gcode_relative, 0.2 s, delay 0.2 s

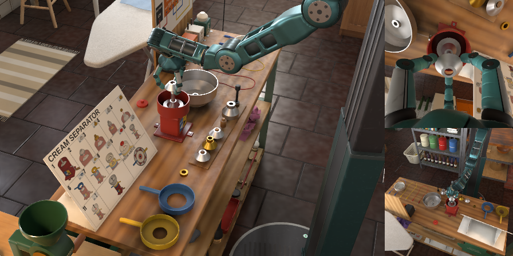R 526 -240 219, -1 -1 -100, 48 88 -1, 55, tips 0 -35 152, 31 18 152, -31 18 153. Base. Camera 309 1237 1290, 7 -76 -65, -99 -11 1

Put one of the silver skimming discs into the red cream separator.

G91 G1 X-0.8 Y-0.7 Z-21.3 A0.0 B0.0 C0.0 S39.9
